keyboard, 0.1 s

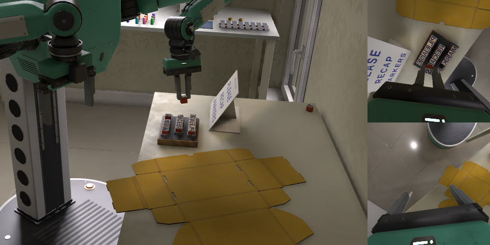R -224 480 946, 0 100 0, 59 0 81, 110. L 35 632 1384, 11 98 -15, -95 6 -30, 19. Base. Camera 754, 3 47 88, 100 -6 0

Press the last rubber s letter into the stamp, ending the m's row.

L> a10 f7 w6 i1 e5 l1 x19
